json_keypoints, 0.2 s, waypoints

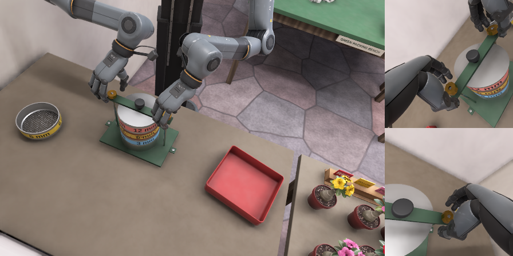R 446 -217 1004, -1 -1 -100, 69 -72 0, 50, tips 17 13 123, 27 80 125, 6 80 124, -16 80 121. L 520 -41 1005, -1 -1 -100, -68 74 0, 47, tips 16 -15 124, 26 -78 125, 6 -78 125, -15 -78 121. Base. Camera 1005 -62 1639, -56 13 -82, 2 99 14
{"right": {"points": [446.5, -215.8, 1124.3, 421.4, -191.5, 1004.2, 469.9, -242.5, 1004.4], "thumb": [17.0, 13.3, 123.5], "index": [26.6, 80.4, 124.7], "middle": [5.6, 80.0, 124.3], "ring": [-15.6, 80.3, 121.2]}, "left": {"points": [521.3, -39.7, 1124.5, 497.9, -16.5, 1004.4, 543.1, -65.7, 1004.6], "thumb": [16.3, -14.6, 123.6], "index": [26.4, -78.3, 125.1], "middle": [5.6, -77.6, 124.5], "ring": [-15.4, -77.9, 121.1]}, "base": [0.0, 0.0, 0.000]}

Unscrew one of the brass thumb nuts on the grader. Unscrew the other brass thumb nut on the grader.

{"right": {"points": [446.0, -216.7, 1124.2, 421.2, -191.7, 1004.1, 469.2, -243.9, 1004.2], "thumb": [17.4, 13.1, 123.6], "index": [26.7, 80.4, 124.7], "middle": [5.6, 80.2, 124.3], "ring": [-15.9, 80.7, 121.3]}, "left": {"points": [520.4, -40.5, 1124.9, 497.2, -17.3, 1004.7, 542.3, -66.4, 1005.0], "thumb": [16.5, -15.0, 123.6], "index": [26.5, -78.3, 125.1], "middle": [5.6, -76.9, 124.5], "ring": [-15.4, -78.1, 121.1]}}
